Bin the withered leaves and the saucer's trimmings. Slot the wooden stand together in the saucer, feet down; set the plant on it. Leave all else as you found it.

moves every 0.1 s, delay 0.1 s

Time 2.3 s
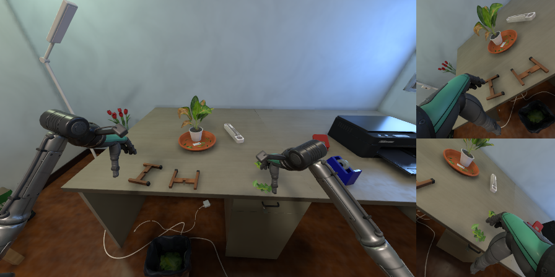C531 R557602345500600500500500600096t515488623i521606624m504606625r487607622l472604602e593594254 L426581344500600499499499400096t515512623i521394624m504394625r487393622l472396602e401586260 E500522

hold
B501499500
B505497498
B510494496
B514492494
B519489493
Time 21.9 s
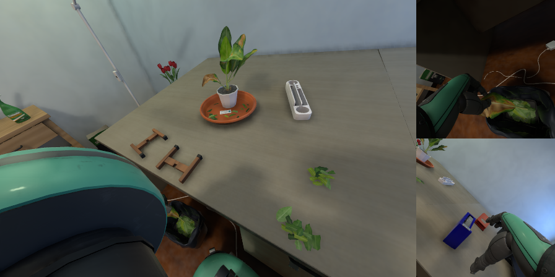C543 R631568203523584550520446582096t515488623i521606624m504606625r487607622l472604602e556592144 L405678314497600494512494401000t516456624i516438625m507455563r490457556l478458551e405578225 E543531

hold
L498511501502491500500
L497524502503481499500
L497536501504473499500e556541500
L497542501505470499500e558539510
L498545500505474499500e549532519
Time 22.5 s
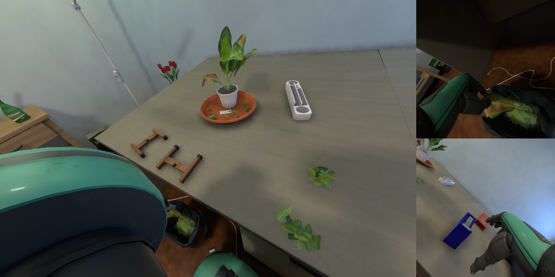C543 R631568203523584550520446582096t515488623i521606624m504606625r487607622l472604602e556592144 L404688315500600498540498408000t516456624i516438625m507455563r490457556l478458551e425593226 E543531

L499545500503482500500e536525525
L500544500502490501500e522519529
L501542500e514515531
L500535500e512512531
L500528500e512509528
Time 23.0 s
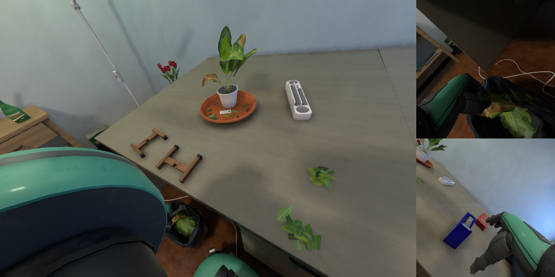C543 R631568203523584550520446582096t515488623i521606624m504606625r487607622l472604602e556592144 L403711315500600503559502420000t516456624i516438625m507455563r490457556l478458551e436603241 E543531

L501516500t500490496e508505518
Le504502506
L499500499499500500500
hold
L499499500500500500500
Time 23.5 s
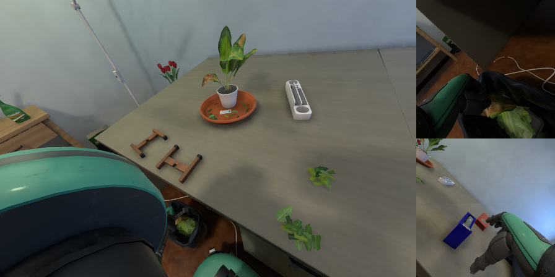C543 R631568203523584550520446582096t515488623i521606624m504606625r487607622l472604602e556592144 L404717315500600502559502420000t516456624i516438625m507455563r490457556l478458551e437604245 E543531

L500500500
hold
hold
hold
Lt500493497i501507498
Lt500498499i500502499
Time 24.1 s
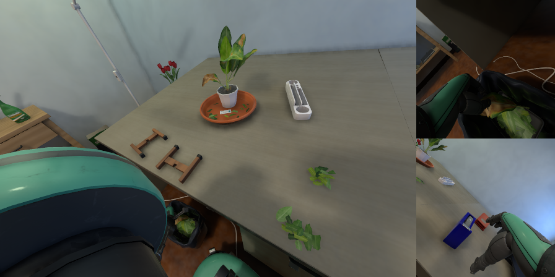C543 R631568203523584550520446582096t515488623i521606624m504606625r487607622l472604602e556592144 L404717315500600503560502420000t516456624i516438625m507455563r490457556l478458551e438604245 E543531

Lt500501500i500499500
Lt500501500i500499500
Lt500502500i500498500
Lt500502500i500498500
Lt500507500i500494500m500500502r500501501l500501501
Lt500516500i500491500m500501505r500501502l500500503
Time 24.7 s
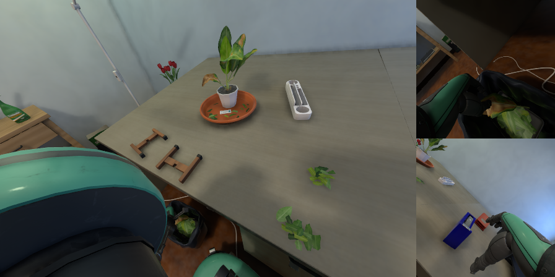C543 R631568203523584550520446582096t515488623i521606624m504606625r487607622l472604602e556592144 L404717315500600503560502420000t515460624i516435625m507455563r490457556l478458551e438604245 E543531

Li500494500m500502507r500502506l500501503
Li500498500m500501507r500501504l501502506
Li500502500m500500505r500502504
Lt500502501i500503501m500500504r500501503l500500503
Lr500501503l500500502
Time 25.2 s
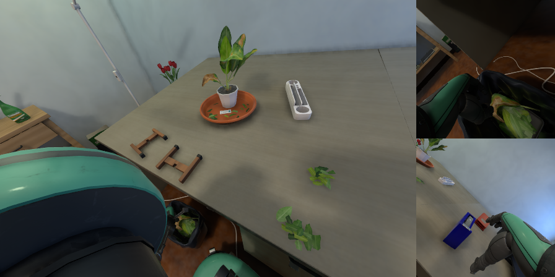C543 R631568203523584550520446582096t515488623i521606624m504606625r487607622l472604602e556592144 L404717315500600503560502420017t515475624i516429625m507456572r490460562l478461558e438604245 E543531

hold
Lr500500502
hold
Lr500499501
L500498500
L499486500
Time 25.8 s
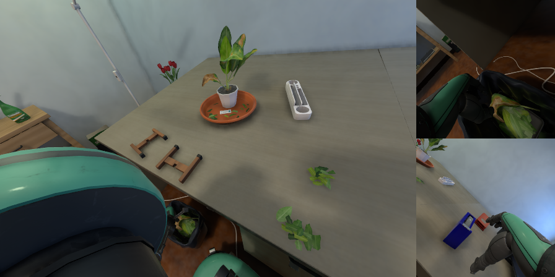C543 R631568203523584550520446582096t515488623i521606624m504606625r487607622l472604602e556592144 L404717315500600503560502420017t515476625i516431626m507457574r490460566l478461559e437604245 E543531

L499472500
L498457497499500501500
L495446494498499502500e469474461
L488441488495497505500e461467465
L481443483493496508500e452461476
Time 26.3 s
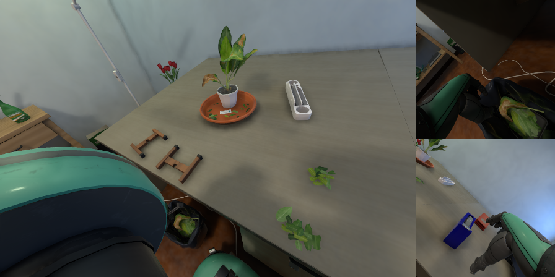C543 R631569203523584550520446582096t515488623i521606624m504606625r487607622l472604602e556592144 L400694313495600499561502421017t515476625i516431626m507457574r490460566l478461559e423593227 E543531

L476446479492495510500e446455487
L473447478491495511500e445451498
L472448478490495512500e453451501
L473447481490495511500e468458499
L474443486491496509500e479461493
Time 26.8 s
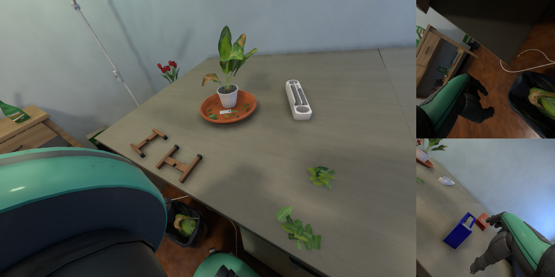C543 R631568203523584550520446582096t515488623i521606624m504606625r487607622l472604602e556592144 L387665301477596483567503426017t515476625i516431626m507457574r490460566l478461559e399569223 E543531

L475440491492497507500e484463493
Re500500500 L479438499494499504500e485461495
L483437506495501500500e492468493
L487437513495502497500e498479491
L490437518497503494500e505495490
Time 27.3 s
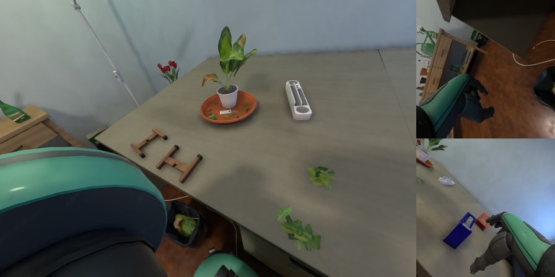C543 R631569203523584550520446582096t515488623i521606624m504606625r487607622l472604602e556592144 L377632301474592472568497427017t515476625i516431626m507457574r490460566l478461559e394552219 E543531

L494438523498504492500e508513495
L498439526499505490500e506526504
L502442529500506489500e498523516
L506443530502508489500e493519527
L511445532504509490500e488510530
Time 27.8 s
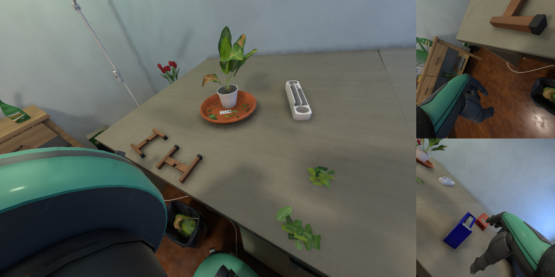C543 R631568203523584550520446582096t515488623i521606624m504606625r487607622l472604602e556592144 L378601314488596473558485420017t515476625i516431626m507457574r490460566l478461559e395560223 E543531

L516447532506509490500
L522451533507511491500
L527454534509512491500
L533459535511512492500
L537463536513513492500
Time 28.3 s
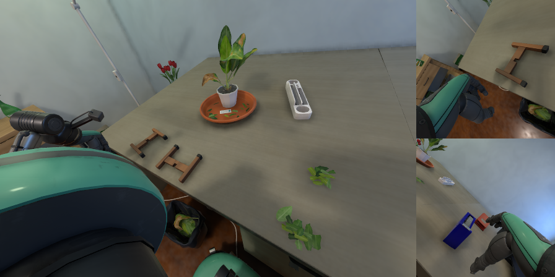C543 R631568203523584550520446582096t515488623i521606624m504606625r487607622l472604602e556592144 L391575333500599489538489408017t515476625i516431626m507457574r490460566l478461559e388561240 E543531

L540466535515514493500
L542469535515514494500
L544472535515513495500e498501529
L545474535514513495500e498498530
L546476535512512496500e498495534
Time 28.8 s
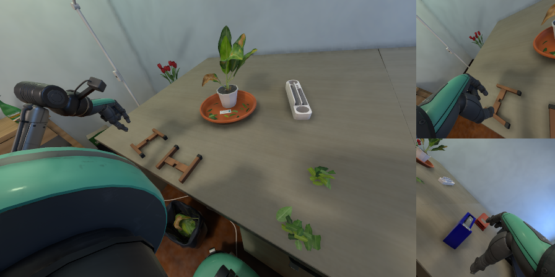C543 R631569203523584550520446582096t515488623i521606624m504606625r487607622l472604602e556592145 L415560353511599513513512402017t515476625i516431626m507457574r490460566l478461559e387563257 E543531

L547478536511511498500e499490539
L548480537510509499500e500487540
L549482537508508500500e501481542
L550483537506507502500
L550485538505507504500
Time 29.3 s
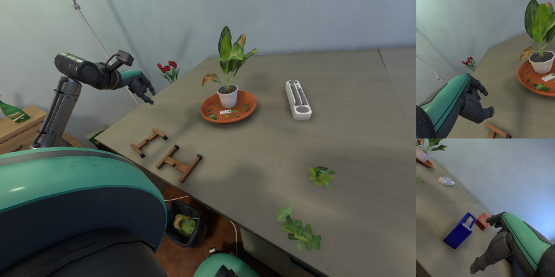C543 R631568203523584550520446582096t515488623i521606624m504606625r487607622l472604602e556592144 L440549373515596525497526404017t515476625i516431626m507457574r490460566l478461559e387554280 E543531

L550487538504505505500
L551488538503504505500
L552488538502504506500
L551489538502504506500
L549495534502503505500
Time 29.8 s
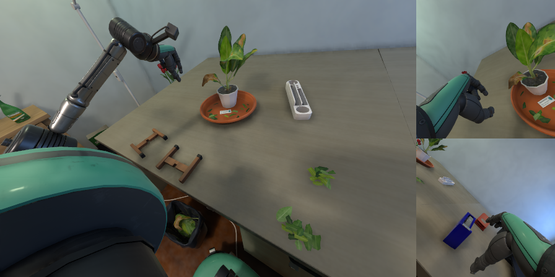C543 R631568203523584550520446582096t515488623i521606624m504606625r487607622l472604602e556592144 L467542393508596528485529406017t515476625i516431626m507457574r490460566l478461559e399535306 E543531

L547501528502502504500
L538507518501501503500
L528510509
L514508504
L504503501
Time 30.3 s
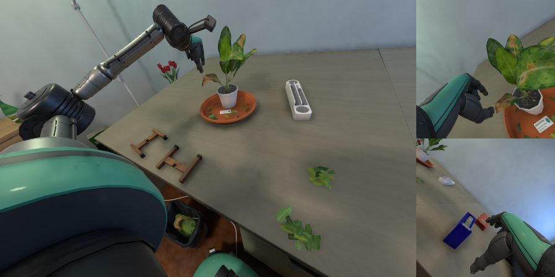C543 R631569203523584550520446582096t515488623i521606624m504606625r487607622l472604602e556592144 L485544401504596529481529406017t515476625i516431626m507457574r490460566l478461559e410526316 E543531

hold
hold
hold
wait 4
L499507504
L498514508500500499500
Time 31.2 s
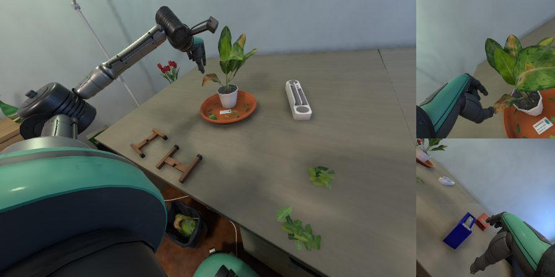C543 R631568203523584550520446582096t515488623i521606624m504606625r487607622l472604602e556592144 L485545401504596529482530406017t515476625i516431626m507457574r490460566l478461559e410526316 E543531

L498518507
L498518503
L499518500
L500515500
L500508500
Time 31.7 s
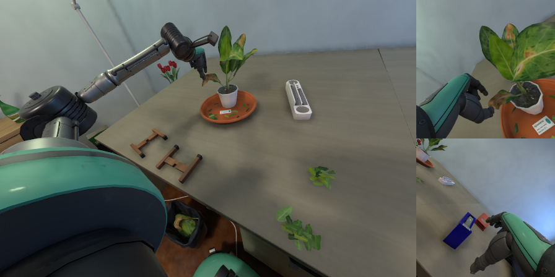C543 R631568203523584550520446582096t515488623i521606624m504606625r487607622l472604602e556592144 L485554404505596529482530406017t515476625i516431626m507457574r490460566l478461559e410528316 E543531

hold
hold
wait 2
L500500500t500496500i500504500
Lt500494500i500507500
Lt500494500
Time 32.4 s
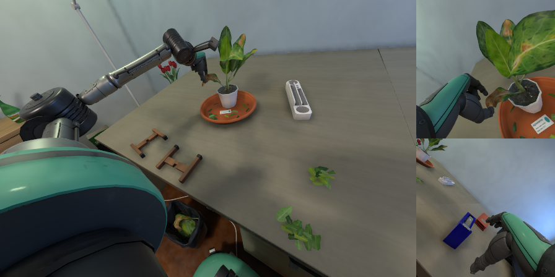C543 R631568203523584550520446582096t515488623i521606624m504606625r487607622l472604602e556592144 L485556404505595529482530406014t515474625i516433626m507457574r490460566l478461559e409528315 E543531

Lt500495500i500507500
Lt500495500i501507500
Lt500495500i501507500
Lt500495500i501507500
Lt499494499i500507499
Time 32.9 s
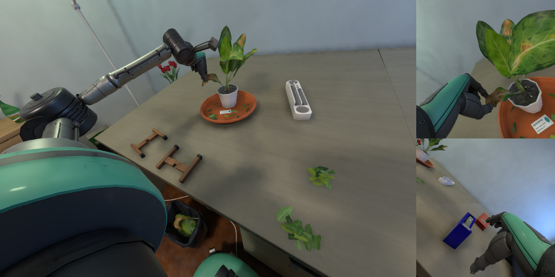C543 R631568203523584550520446582096t515488623i521606624m504606625r487607622l472604602e556592144 L485556404505595529482530406000t515465625i516444626m507457574r490460566l478461559e410528315 E543531

Lt499494500
Lt500498499
Lt501494498i501508498m500500499r500500499
Lt502490496i502512496m500500497r500500497l501500497
Lt502488496i503513495
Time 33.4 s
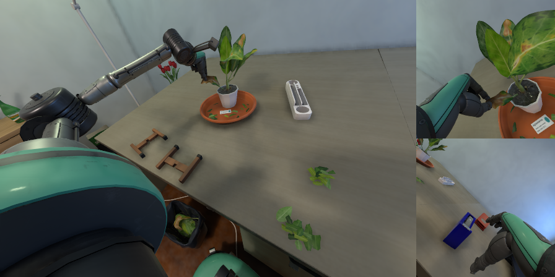C543 R631568203523584550520446582096t515488623i521606624m504606625r487607622l472604602e556592144 L485556404505595529482530406000t515463625i517448626m507457574r490460565l478461559e410528315 E543531

L499498500t502486495i502510496m500500497r500500497
L496489501m500500497r500500497l501499498
L490478501t502488496m500500497l501499498
L484470498500500499500i501512495m500500497r500500497l500499498
L477469492499501498500
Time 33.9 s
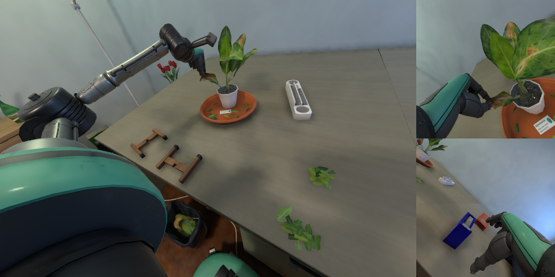C543 R631568203523584550520446582096t515488623i521606624m504606625r487607622l472604602e556592144 L482550404505595529482530406000t515462624i517448626m507456568r490460561l479460555e408528314 E543531

L467477479499503495500m500500497r500499497l500500498
L459487466498504493500e466528469
L455494458498504492500i502512496m500500497r500499498l500499498e465534460
L454496455498505492500e469536455
L454499454497505492500e475537453
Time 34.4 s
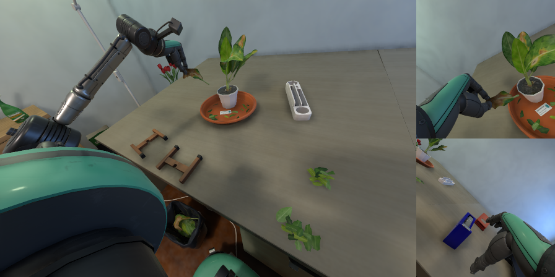C543 R631569203523584550520446582096t515488623i521606624m504606625r487607622l472604602e556592145 L463541389517595527480530407000t515462624i516448626m507456564r490459557l478459552e393542298 E543531

L455498454497505492500m500499499r500499499l500499499
L454501454496504492500
L454504454495503493500
L455508455493501495500r499499499e497528459
L456513456492499497500e499522460
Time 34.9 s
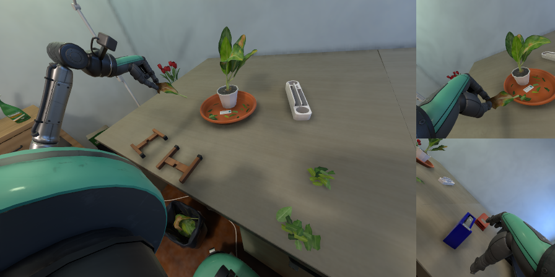C543 R631569203523584550520446582096t515488623i521606624m504606625r487607622l472604602e556592145 L440542364532593520478528407000t515462624i516448626m507455563r490458556l478458551e388561274 E543531

L457518457491497499500e502519461
L457521458490496500500e504517462
L459525459489494502500e504511461
L460529460487492504500e504507462
L461531462487491505500
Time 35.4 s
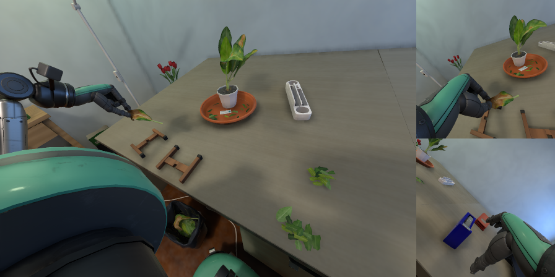C543 R631569203523584550520446582096t515488623i521606624m504606625r487607622l472604602e556592144 L418552342531595508486513402000t515462624i516448626m507455563r490457556l478458551e390569253 E543531

L462534463486490506500
L464538465486491507500
L467541467487491507500
L472546470489492506500
L477551473490494506500
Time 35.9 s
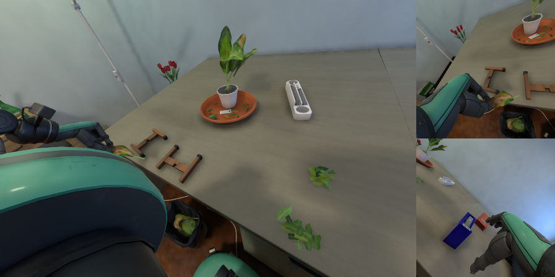C543 R631568203523584550520446582096t515488623i521606624m504606625r487607622l472604602e556592144 L399572322522597490502489401000t515462624i516448626m507455563r490457556l478458551e396572233 E543531

L483556478492495506500
L489559483494496506500
L496561489496498506500
L502562493497500506500
L507562497499501505500
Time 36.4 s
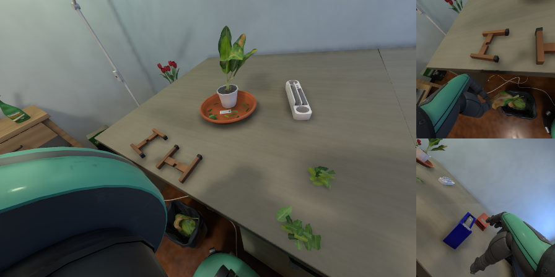C543 R631568203523584550520446582096t515488623i521606624m504606625r487607622l472604602e556592144 L392603312513597479511478403000t515462624i516448626m507455563r490457556l478458551e408578221 E543531

L511561500500502504500e513502487
L512562502501502504500e501490488
L512562501501502504500e494487492
L512562501501502504500e496495499
L512562502501502504500e490495506
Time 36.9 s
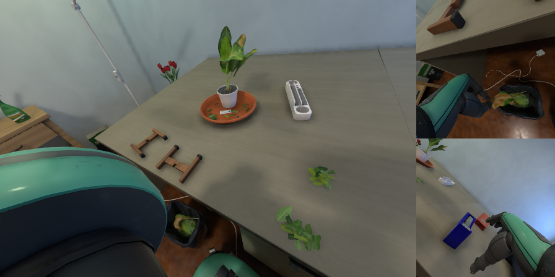C543 R631568203523584550520446582096t515488623i521606624m504606625r487607622l472604602e556592144 L397637312505598478509478403000t515462624i516448626m507455563r490457556l478458551e410576217 E543531

L512562502501502504500e482492514
L511562501500502504500e479494520
L511562501501502503500e482500526
L511561501501502503500e491510527
L509557501501502503500e505521523
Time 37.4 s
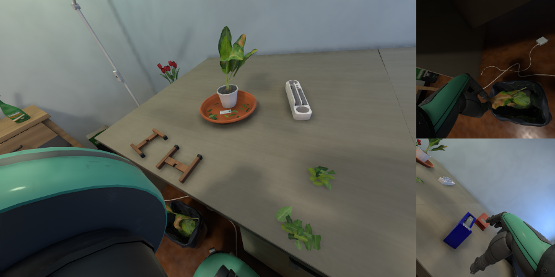C543 R631569203523584550520446582096t515488623i521606624m504606625r487607622l472604602e556592144 L403670313498598479506479402000t515462624i516448626m507455563r490457556l478458551e401576228 E543531

L506554501
L503550501
L501547501500500501500
L500545501
L500545500
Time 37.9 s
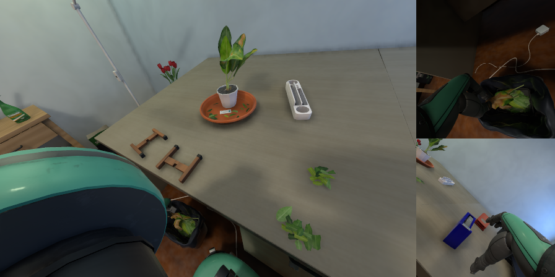C543 R631568203523584550520446582096t515488623i521606624m504606625r487607622l472604602e556592144 L405698313495598479506479402000t515462624i516448626m507455563r490457556l478458551e409589240 E543531

L500545499
L501544500
L500537500
L498528500
L497515499
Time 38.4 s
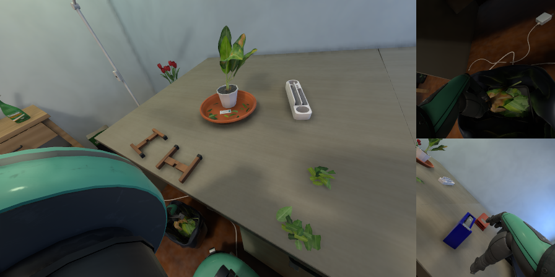C543 R631568203523584550520446582096t515488623i521606624m504606625r487607622l472604602e556592144 L405720313495598479506479402000t515462624i516448626m507455563r490457556l478458551e416596259 E543531

hold
hold
hold
hold
hold
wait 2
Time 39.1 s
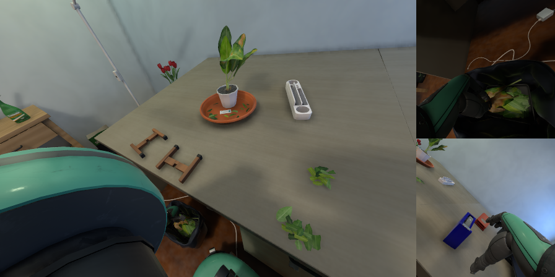C543 R631568203523584550520446582096t515488623i521606624m504606625r487607622l472604602e556592144 L405722313495598479506479402000t515462624i516448626m507455563r490457556l478458551e416596261 E543531

Lt502494498i501506498
Lt500499500i500501500
Lt500501500i500499500
Lt500501500i500499500
Lt500502500i500498500
Lt500503500i499497500
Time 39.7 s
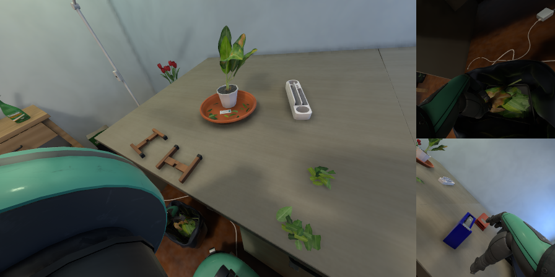C543 R631568203523584550520446582096t515488623i521606624m504606625r487607622l472604602e556592144 L405722313495598479506479402000t515464625i516446626m507455563r490457556l478458551e416596261 E543531

Lt500508500i499490500m500500503r500501504l501502502
Lt500513500i499485500m500501504l500501502
Lt500510500m500501508r500502507l500501504
Lt500504500r500501504l500501503
Lm499499504l501502504
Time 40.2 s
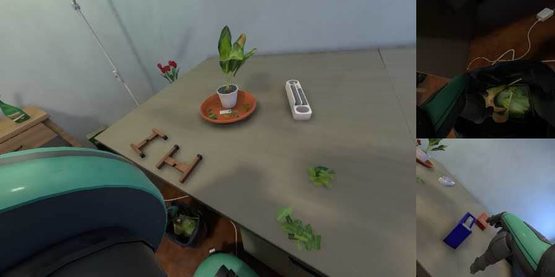C543 R631568203523584550520446582096t515488623i521606624m504606625r487607622l472604602e556592144 L405722313495598479506479402017t515477625i515431626m507457570r490459562l478459554e416596261 E543531

Lm499500502r500500502l501501503
Lm500500502l501501504
Lm500500502r500500502l500500502
Lr500500502
Lm500500501l500500501
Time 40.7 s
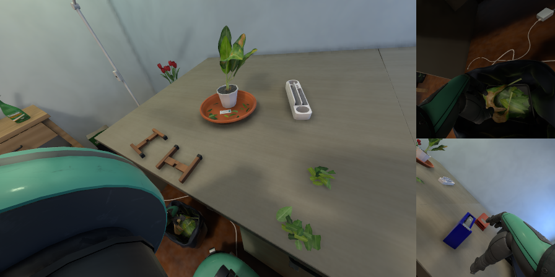C543 R631568203523584550520446582096t515488623i521606624m504606625r487607622l472604602e556592144 L405722313495598479506479402018t515476625i515430626m506457574r490460566l478461560e416596261 E543531

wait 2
L502489500
L502476500
L498461499
L499453500
L499448500
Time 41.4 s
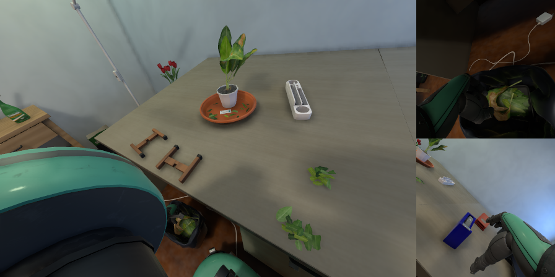C543 R631568203523584550520446582096t515488623i521606624m504606625r487607622l472604602e556592144 L405711313494598479506479402018t515476625i515430626m506457574r490460566l478461560e412592244 E543531

L500446500
L501446499
L502450499e478471481
L502461499e480474489
L502473499
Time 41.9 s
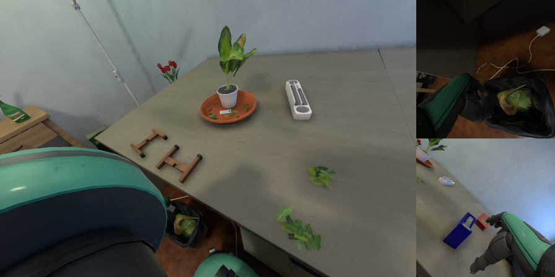C543 R631568203523584550520446582096t515488623i521606624m504606625r487607622l472604602e556592145 L405683313494598480506480402018t515476625i515430626m506457574r490460566l478461560e403580231 E543531

L501486499
hold
hold
hold
R500498500 L501500501
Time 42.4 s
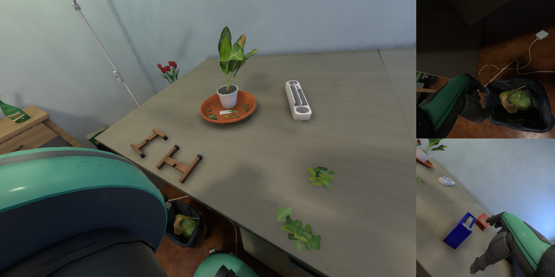C543 R631569203523584550520446582096t515488623i521606624m504606625r487607622l472604602e556592145 L405679313494598479506479402018t515476625i515430626m506457574r490460566l478461560e402578230 E543531

R500492499e501494499 L501494502e500497499
R499483499e500485499 L502485502501500499500e500490498
R499475499e499477498 L501477501e499483496
R499473499e500474498 L500474500e499481496
R500475500500500500500e500474497 L499474499e499481496
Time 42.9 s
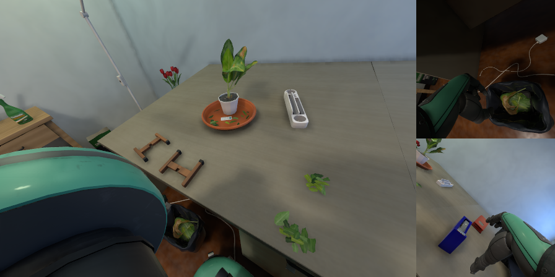C542 R634569205523584550521446581096t515488623i521606624m504606625r487607622l472604602e559593147 L410679318495598480505480402018t515476625i515430626m506457574r490460566l478461560e405581233 E543531

R501478501e498475497 L499477499e500482496
R501485501e495477498 L499484498499500501500e501485499
R500495500e494484499 L498493498e502491501
R500501500499500501500
hold
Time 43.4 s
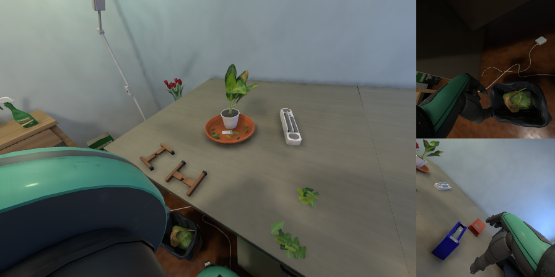C539 R638574209523584549522446582096t515488623i521606624m504606625r487607622l472604602e560596150 L413684322495598479504480402018t515476625i515430626m506457574r490460566l478461560e409587238 E543531

R501500501500500500500
R500498500
hold
Lt500504501i499494500m500499503
Lt500522501i500475497m499492519r500500509l501501503
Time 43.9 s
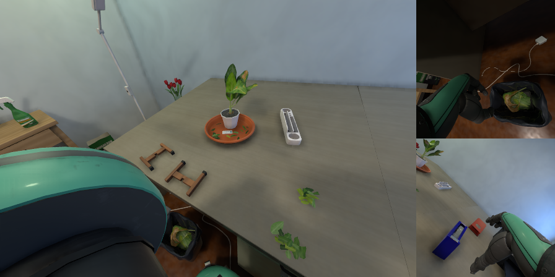C540 R638574209523584549522446582096t515488623i521606624m504606625r487607622l472604602e560595149 L413684322494598479504479402019t515477625i515428626m506456575r490460566l478461560e408586237 E543531

Lt500542495i501458491m497462539r498482537l500496524
Lt499547486i505456486m496432534r494442547l495467544
Lt500537481i506466484m497431513r497414525l490426528
Lm502457497r500432500l490422497
Lt501508492m502478493r503471492l496454483
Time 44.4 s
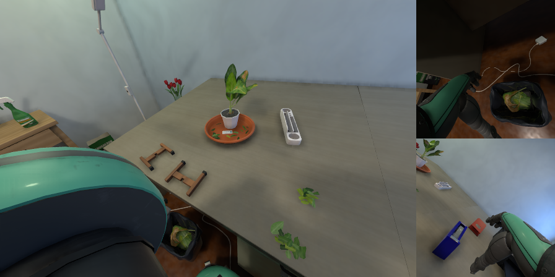C540 R638574209523584549522446582096t515488623i521606624m504606625r487607622l472604602e560595149 L413684322494598479504479402096t515534609i520373609m502381613r486380611l470394599e408586237 E543531

Lm502489495r501489494l501485488
Lt500500501i500501502m501498501r500498500l502498498
L491493497497496501500t500494506i500507506m500508507r500505505l503504505
L480484492494491501500t500489509i500513510m500511509r500511509l502506507
L469472489491486501500i500503502m500501500r500506505l501503503
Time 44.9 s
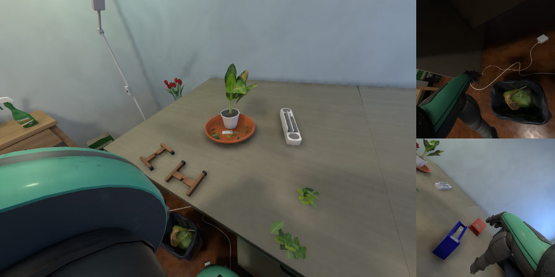C540 R638574209523584549522446582096t515488623i521606624m504606625r487607622l472604602e560595149 L409681320495597475511476404096t515530612i521378614m504379616r487378612l472383592e407585236 E543531

L461462487489483500500t500489506i500506503m500502500r500504503l500502502
L462451490491484497500t500503498i500503502m500503502r500502501l500501501
L469444494496486493500t500503498m500503503
L480439500502491489500t500502499m500503503
L489436505507495487500t500498501m500501501
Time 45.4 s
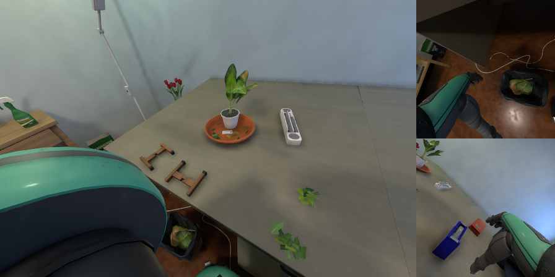C540 R638574209523584549522446582096t515488623i521606624m504606625r487607622l472604602e560595149 L393655316511593466531464412096t515526615i521383617m504382618r487382615l472385595e400572231 E543531

L495435509510497486500t500494503i500503501m500502500
L498435510512497485500t500483507i500511505m500506502
L502436513513498485500t500500501i500499500m500500501e507499488
L507438517513498485500t500505498i500496499m500498500e510511494
L515442521513498485500t500508497e507513501
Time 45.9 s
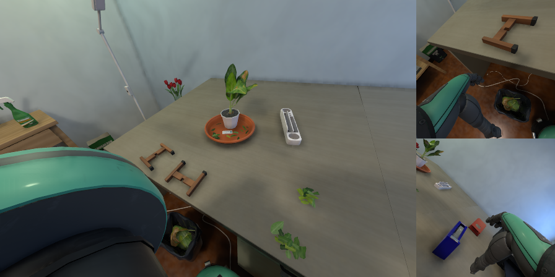C540 R638574209523584549522446582096t515488623i521606624m504606625r487607622l472604602e560595149 L394621323536592487528476407096t515520618i521385618m504384619r487382615l472386595e401568224 E543531

L522447526513498486500
L531456531512498487500
L538463535512498488500
L544473537511498490500
L548480538510498492500
